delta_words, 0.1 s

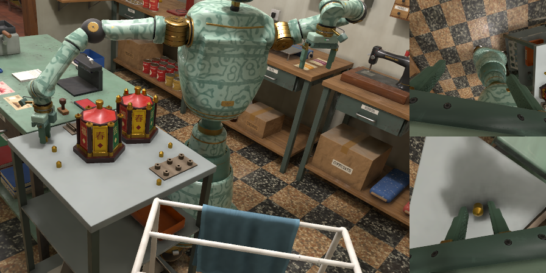R -515 835 1307, 0 100 -1, 4 1 100, 36. L 486 444 1417, 1 100 0, -95 0 -31, 110. Base. Camera 852, 7 50 87, 99 -13 0

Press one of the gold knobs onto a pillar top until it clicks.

R right 0 close 36 L right 0 B500500500
